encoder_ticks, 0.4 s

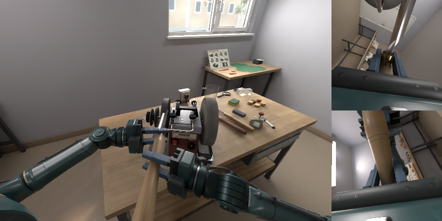R joints 51 29 -79 122 34 -12 120, 334 140 323, 14 99 -3, -14 -1 -99, 31. L joints 16 52 -25 109 133 -40 24, 458 133 306, 34 -94 -1, 18 5 98, 27. Torso joints 490. Base. Head 16 32. Camera 114 25 639, 81 24 -54, 28 -96 0
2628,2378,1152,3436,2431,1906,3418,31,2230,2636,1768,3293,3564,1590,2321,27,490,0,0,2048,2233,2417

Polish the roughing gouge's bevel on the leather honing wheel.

2633,2377,1152,3432,2433,1908,3418,0,2232,2636,1766,3291,3566,1588,2328,0,490,0,0,2048,2233,2417
